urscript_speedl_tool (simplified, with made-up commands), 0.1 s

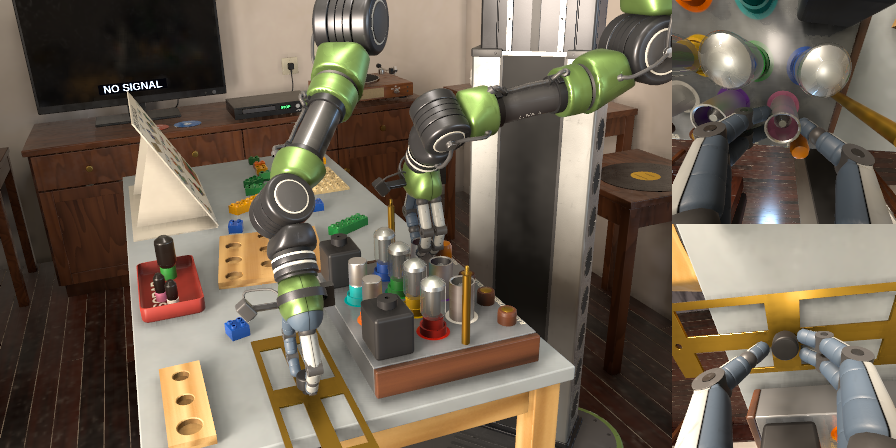R -71 536 771, 0 100 0, -29 0 96, 31, tips 0 -25 146, 12 23 147, -12 24 147. L 118 460 1023, 0 100 0, -29 0 96, 27, tips 0 22 145, 12 -21 146, -12 -22 145. Base. Camera 570, -2 38 93, 100 6 0

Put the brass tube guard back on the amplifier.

right: speedl(in_tool([-0.002, 0.004, 0.009, 0.00, 0.00, 0.00]), a=5)
right: rq_move(211)
right: set_thumb([0.000, 0.031, -0.002])
right: set_index([0.000, -0.025, 0.000])
right: set_middle([0.000, -0.024, 0.005])
left: speedl(in_tool([0.000, 0.000, 0.000, 0.00, 0.00, 0.00]), a=5)
left: rq_move(231)
left: set_thumb([0.000, 0.000, 0.000])
left: set_index([0.000, 0.000, 0.000])
left: set_middle([0.000, 0.000, 0.000])
set_base([0.000, 0.000, 0.00])
